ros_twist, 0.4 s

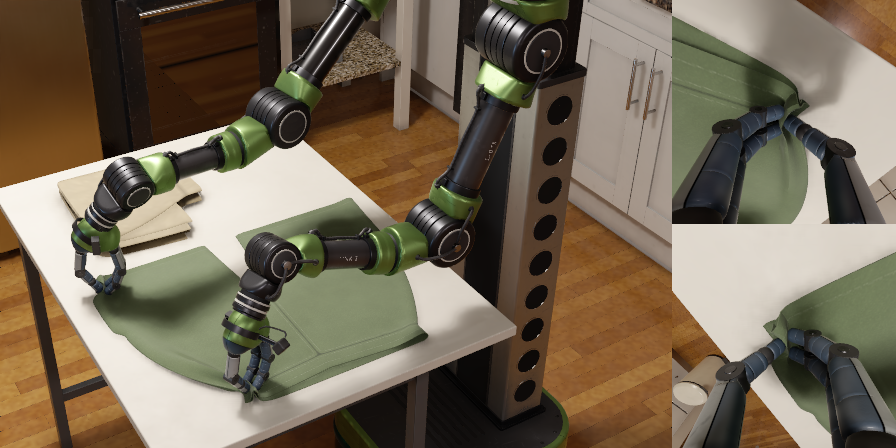R 759 -146 19, 2 0 -100, -95 32 -2, 1, tips 0 -7 147, 12 12 147, -12 11 147. L 638 248 19, 2 1 -100, 93 36 2, 0, tips 0 8 146, 12 -8 146, -12 -8 147. Base. Camera 1206 1531 1287, -42 -72 -56, -86 50 0

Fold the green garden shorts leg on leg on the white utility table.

right_twist: {linear: {x: -0.008, y: -0.001, z: 0.028}, angular: {x: 0.00, y: -0.01, z: 0.00}}
right_gripper: {position: 0.000}
right_thumb: {thumb_x: 0.000, thumb_y: 0.071, thumb_z: -0.048}
right_index: {index_x: 0.000, index_y: -0.049, index_z: -0.028}
right_middle: {middle_x: 0.000, middle_y: -0.057, middle_z: -0.029}
left_twist: {linear: {x: -0.003, y: 0.001, z: 0.009}, angular: {x: 0.01, y: -0.03, z: 0.00}}
left_gripper: {position: 0.000}
left_thumb: {thumb_x: 0.000, thumb_y: -0.008, thumb_z: -0.009}
left_index: {index_x: 0.000, index_y: 0.007, index_z: -0.004}
left_middle: {middle_x: 0.000, middle_y: 0.008, middle_z: -0.005}
cmd_vel: {linear: {x: 0.000, y: 0.000}, angular: {z: 0.000}}
